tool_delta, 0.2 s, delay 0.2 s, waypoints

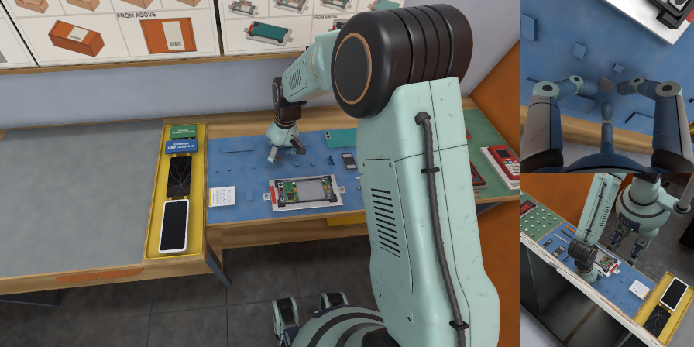R 62 647 481, -4 100 -1, -100 -4 -2, 31, tips 0 -24 133, 20 12 133, -20 12 132. Base. Camera 1488, 0 85 53, 100 0 0

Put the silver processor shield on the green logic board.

R499499494504500500501t500500500i500500500m500500500 B500500500
